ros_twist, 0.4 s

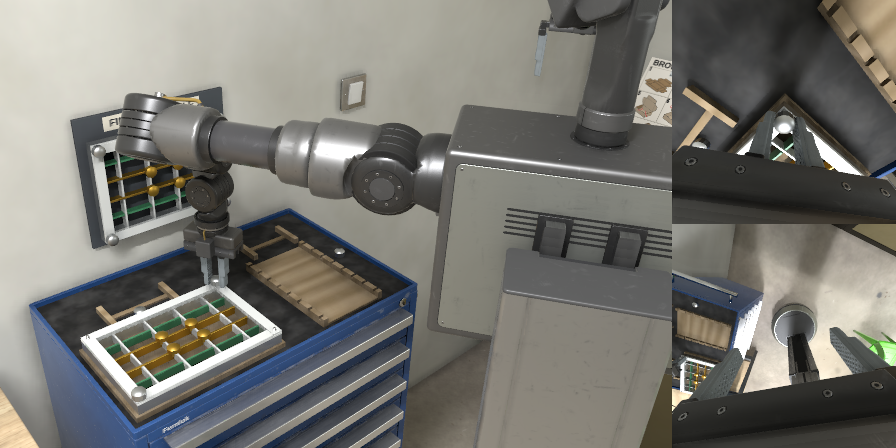R 487 12 497, 0 0 -100, 0 -100 0, 110. L 292 648 47, -1 0 -100, -6 -100 0, 24. Base. Camera -797 114 850, 85 22 -49, 26 -96 3

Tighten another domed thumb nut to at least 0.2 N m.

right_twist: {linear: {x: 0.000, y: 0.000, z: 0.000}, angular: {x: 0.00, y: 0.00, z: 0.00}}
right_gripper: {position: 0.110}
left_twist: {linear: {x: -0.001, y: 0.001, z: 0.000}, angular: {x: -0.02, y: 0.01, z: -1.99}}
left_gripper: {position: 0.000}
cmd_vel: {linear: {x: 0.000, y: 0.000}, angular: {z: 0.000}}
